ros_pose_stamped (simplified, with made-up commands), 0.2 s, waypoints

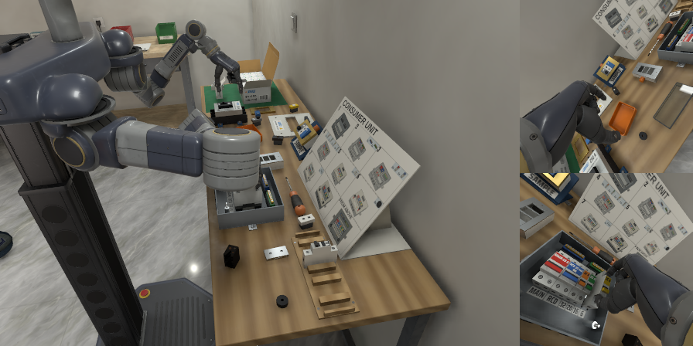R 394 -65 102, 0 -1 -100, 100 -1 0, 25, tips 16 20 124, 16 74 125, 6 45 63, -10 43 56, -22 42 51. L 403 397 226, 0 0 -100, -90 43 0, 49, tips 15 -3 124, 15 -91 126, 6 -44 74, -10 -40 66, -21 -39 60. Base. Camera 315 -818 656, 13 82 -56, 98 -18 -4
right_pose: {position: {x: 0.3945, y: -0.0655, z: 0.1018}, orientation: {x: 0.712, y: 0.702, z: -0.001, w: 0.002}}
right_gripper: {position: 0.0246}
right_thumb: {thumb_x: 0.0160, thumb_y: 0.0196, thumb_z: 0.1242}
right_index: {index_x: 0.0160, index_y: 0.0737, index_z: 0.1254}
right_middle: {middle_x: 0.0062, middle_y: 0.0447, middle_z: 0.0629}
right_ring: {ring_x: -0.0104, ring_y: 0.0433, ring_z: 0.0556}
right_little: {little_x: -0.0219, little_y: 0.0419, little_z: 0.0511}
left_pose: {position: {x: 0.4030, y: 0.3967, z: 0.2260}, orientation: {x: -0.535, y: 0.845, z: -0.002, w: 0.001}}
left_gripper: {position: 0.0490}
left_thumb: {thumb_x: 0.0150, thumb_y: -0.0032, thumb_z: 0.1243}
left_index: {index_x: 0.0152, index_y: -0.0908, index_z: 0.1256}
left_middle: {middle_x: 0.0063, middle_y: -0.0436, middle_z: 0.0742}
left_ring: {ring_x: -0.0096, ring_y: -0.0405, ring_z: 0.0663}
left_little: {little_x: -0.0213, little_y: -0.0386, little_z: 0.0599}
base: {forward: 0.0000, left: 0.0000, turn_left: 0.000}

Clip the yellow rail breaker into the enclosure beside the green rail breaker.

right_pose: {position: {x: 0.3949, y: -0.0652, z: 0.1008}, orientation: {x: 0.713, y: 0.701, z: -0.001, w: 0.002}}
right_gripper: {position: 0.0096}
right_thumb: {thumb_x: 0.0171, thumb_y: 0.0413, thumb_z: 0.1192}
right_index: {index_x: 0.0181, index_y: 0.0522, index_z: 0.1202}
right_middle: {middle_x: 0.0062, middle_y: 0.0447, middle_z: 0.0628}
right_ring: {ring_x: -0.0106, ring_y: 0.0437, ring_z: 0.0553}
right_little: {little_x: -0.0212, little_y: 0.0410, little_z: 0.0519}
left_pose: {position: {x: 0.4030, y: 0.3968, z: 0.2258}, orientation: {x: -0.535, y: 0.845, z: -0.002, w: 0.001}}
left_gripper: {position: 0.0484}
left_thumb: {thumb_x: 0.0151, thumb_y: -0.0033, thumb_z: 0.1243}
left_index: {index_x: 0.0153, index_y: -0.0910, index_z: 0.1256}
left_middle: {middle_x: 0.0063, middle_y: -0.0436, middle_z: 0.0743}
left_ring: {ring_x: -0.0096, ring_y: -0.0405, ring_z: 0.0664}
left_little: {little_x: -0.0209, little_y: -0.0391, little_z: 0.0595}
base: {forward: -0.0001, left: 0.0001, turn_left: 0.000}
